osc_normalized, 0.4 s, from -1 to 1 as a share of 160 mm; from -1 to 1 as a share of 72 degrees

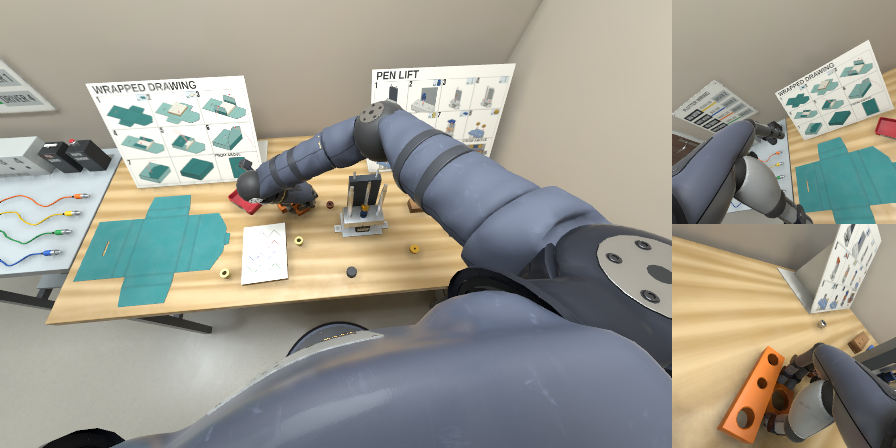R 543 -76 16, 1 -4 -100, 26 -96 4, 37, tips 16 16 125, 21 67 126, 3 67 127, -10 40 66, -21 39 59. L 508 342 458, 0 0 -100, -100 0 0, 96, tips 15 12 123, 23 -106 124, 6 -106 125, -10 -40 66, -21 -39 59. Base. Head -21 61. Camera 112 -24 643, 46 -18 -87, -36 -93 0

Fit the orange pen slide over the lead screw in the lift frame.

[-0.017, -0.015, 0.156, 0.001, 0.001, -0.014, 0.54, -0.018, -0.076, 0.017, 0.000, 0.000, 0.000, 0.000, 0.000, 0.000, 0.000, 0.000, 0.000, 0.000, 0.000, 0.000, 0.000, 0.000, 0.000, 0.000, 0.000, 0.000, -1.00, 0.000, 0.000, 0.000, 0.000, 0.000, 0.000, 0.000, 0.000, 0.000, 0.000, 0.000, 0.000, 0.000, 0.000, 0.000, 0.000, 0.000, 0.000, 0.000, 0.000]
